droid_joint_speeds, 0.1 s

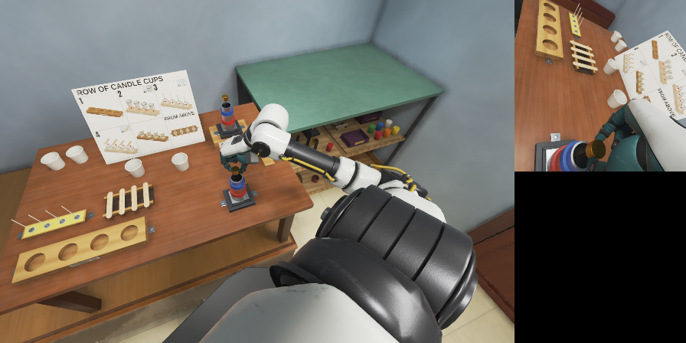R joints -6 52 125 55 -69 -1, 402 -315 177, -1 1 -100, 87 49 0, 9, tips 14 30 124, 15 64 126, 6 44 68, -10 40 61, -21 39 55. Torso joints 445. Base. Head -45 52. Camera 44 -59 721, 44 -43 -79, -70 -71 0

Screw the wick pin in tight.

[0.19, -1.09, 0.14, -1.56, -0.90, 0.93, 1.00, 0.007, 0.012, -0.002, 0.000, 0.000, 0.000, 0.000, 0.000, 0.000, 0.001, 0.004, -0.015, 0.000, 0.000, 0.000, 0.000, 0.000, 0.000, 0.00, 0.00, 0.00]
